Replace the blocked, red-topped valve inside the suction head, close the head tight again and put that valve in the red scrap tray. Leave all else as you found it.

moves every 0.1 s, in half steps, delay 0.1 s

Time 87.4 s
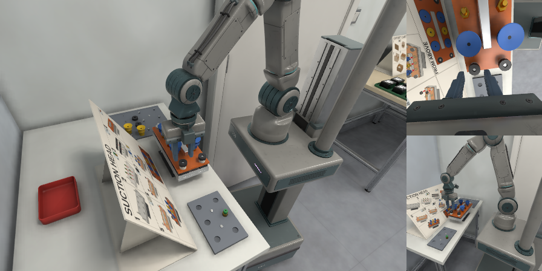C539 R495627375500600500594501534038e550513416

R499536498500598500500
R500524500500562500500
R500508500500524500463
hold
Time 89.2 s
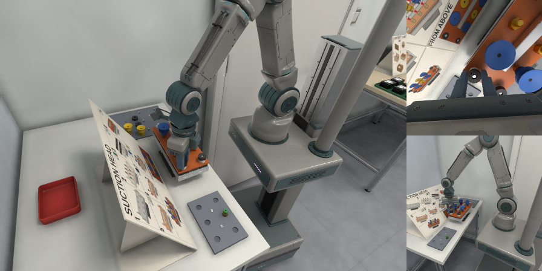C539 R495634375500600500524500597026e543515417

R500498500500380500500
R500498500500380500500
R500498500500382500500
R500498500500382500500
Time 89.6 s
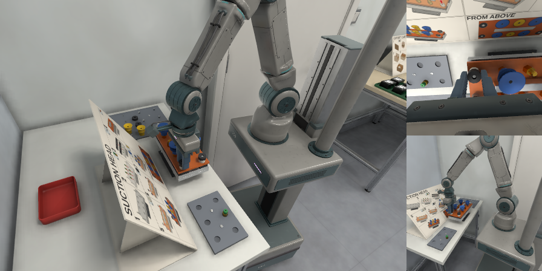C539 R495634375499600500441499581026e540516421

R500500500500380500500
R500500500500380500500
R500500500500380500500e476510530
R502500499500380500500
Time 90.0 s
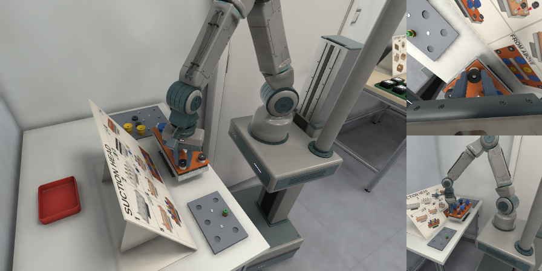C539 R495634375499600500400499507026e537517425

R502500499500380500500
R502500499500380500500
R502500499500380500500
R502500499500380500500
